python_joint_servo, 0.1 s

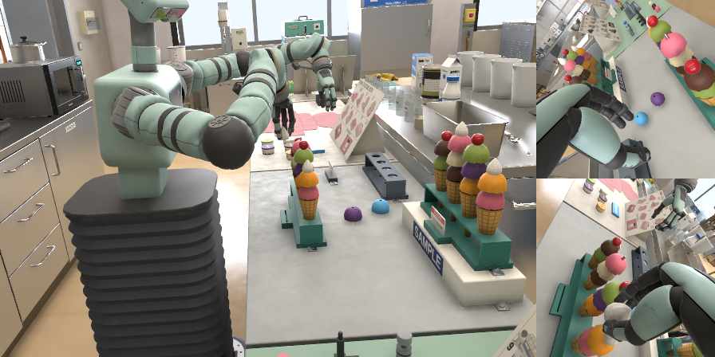R joints 67 67 -37 132 115 -87 43, 375 -113 1101, -1 0 -100, 48 88 -1, 20, tips 14 20 104, 18 53 106, 3 53 105. L joints 77 67 -55 86 140 -86 -17, 534 217 1092, 0 0 -100, -25 97 0, 37, tips 13 -15 105, 18 -64 106, 3 -64 106. Torso joints 273. Base. Camera 317 -1215 1398, 1 94 -35, 100 -3 -6
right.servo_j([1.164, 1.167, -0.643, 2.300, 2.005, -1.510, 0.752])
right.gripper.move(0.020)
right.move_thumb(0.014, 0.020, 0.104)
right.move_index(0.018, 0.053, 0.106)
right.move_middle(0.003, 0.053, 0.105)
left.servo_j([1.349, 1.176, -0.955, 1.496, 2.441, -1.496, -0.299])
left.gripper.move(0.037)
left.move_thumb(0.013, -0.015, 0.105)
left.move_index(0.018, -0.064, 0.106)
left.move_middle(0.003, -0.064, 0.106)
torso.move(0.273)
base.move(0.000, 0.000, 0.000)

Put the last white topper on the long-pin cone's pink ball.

right.servo_j([1.296, 1.000, -0.773, 2.212, 1.858, -1.557, 0.964])
right.gripper.move(0.006)
right.move_thumb(0.015, 0.035, 0.100)
right.move_index(0.017, 0.043, 0.102)
right.move_middle(0.004, 0.050, 0.104)
left.servo_j([1.349, 1.177, -0.954, 1.497, 2.442, -1.496, -0.299])
left.move_index(0.018, -0.065, 0.106)
